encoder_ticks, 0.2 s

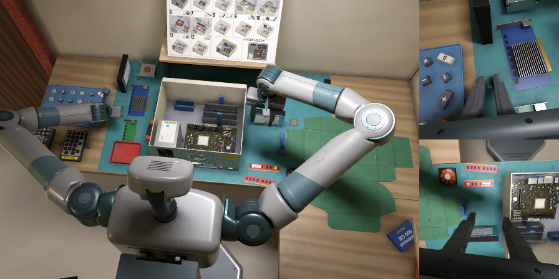R joints 130 47 -124 121 -69 75 73, 501 -258 1128, 0 0 -100, 17 99 0, 55. L joints 89 60 -122 113 -145 47 -99, 644 377 869, 57 0 -82, 0 -100 0, 18. Torso joints 763. Base. Camera -239 -163 2401, 45 6 -89, 11 -99 -1
3530,2586,633,3427,1267,2900,2874,55,3061,2736,662,3330,396,2581,924,18,763,0,0,2048

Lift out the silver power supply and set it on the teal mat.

3495,2547,672,3437,1259,2891,2734,89,3125,2758,663,3365,464,2610,877,18,763,0,0,2048
